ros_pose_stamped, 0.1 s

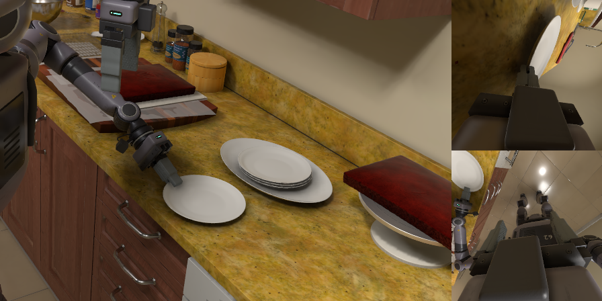R 340 35 424, 0 0 -100, 0 -100 0, 94. L 396 402 23, 73 -43 -53, 46 -27 85, 5. Camera 569 -841 766, -4 89 -45, 98 12 14
right_pose: {position: {x: 0.3396, y: 0.0348, z: 0.4236}, orientation: {x: -1.000, y: -0.001, z: 0.000, w: 0.001}}
right_gripper: {position: 0.0940}
left_pose: {position: {x: 0.3955, y: 0.4021, z: 0.0229}, orientation: {x: 0.759, y: 0.436, z: 0.239, w: 0.420}}
left_gripper: {position: 0.0045}

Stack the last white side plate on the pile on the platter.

right_pose: {position: {x: 0.3395, y: 0.0347, z: 0.4237}, orientation: {x: -1.000, y: -0.001, z: 0.000, w: 0.001}}
left_pose: {position: {x: 0.3956, y: 0.4029, z: 0.0249}, orientation: {x: 0.759, y: 0.436, z: 0.239, w: 0.421}}
left_gripper: {position: 0.0005}
